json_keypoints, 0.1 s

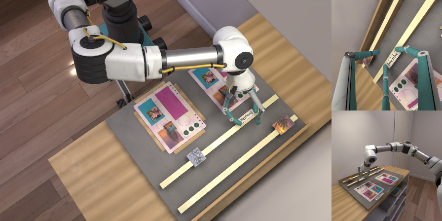R 766 113 64, 60 6 -80, -79 -9 -60, 56, tips 0 -29 198, 34 15 199, -34 14 199. Base. Camera 861 -271 997, -27 16 -95, 52 85 0
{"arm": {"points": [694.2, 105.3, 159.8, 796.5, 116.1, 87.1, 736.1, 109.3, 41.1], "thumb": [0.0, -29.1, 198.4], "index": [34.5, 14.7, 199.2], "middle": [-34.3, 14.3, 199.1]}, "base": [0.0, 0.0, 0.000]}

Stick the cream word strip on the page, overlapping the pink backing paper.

{"arm": {"points": [691.5, 100.1, 177.4, 788.0, 110.0, 100.3, 739.3, 104.6, 63.2], "thumb": [0.0, -28.8, 198.3], "index": [25.6, 15.4, 198.3], "middle": [-25.2, 15.1, 198.3]}, "base": [0.1, -0.1, 0.000]}
